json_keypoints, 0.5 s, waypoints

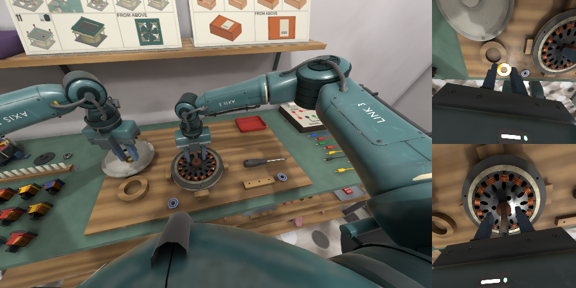R 468 -21 106, 0 0 -100, 0 -100 0, 47. L 447 179 182, 0 0 -100, -21 -98 0, 28. Base. Camera 109 -18 517, 70 -16 -70, -22 -98 0
{"right": {"points": [467.4, -21.1, 226.2, 467.6, 12.3, 106.2, 467.7, -54.5, 106.2]}, "left": {"points": [446.3, 178.6, 302.3, 441.6, 155.4, 182.3, 451.5, 202.6, 182.4]}, "base": [0.0, 0.0, 0.000]}

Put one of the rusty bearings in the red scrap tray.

{"right": {"points": [466.4, -22.0, 207.2, 466.5, 11.4, 87.2, 466.6, -55.4, 87.2]}, "left": {"points": [446.4, 178.6, 302.3, 442.5, 159.5, 182.2, 450.7, 198.4, 182.4]}}
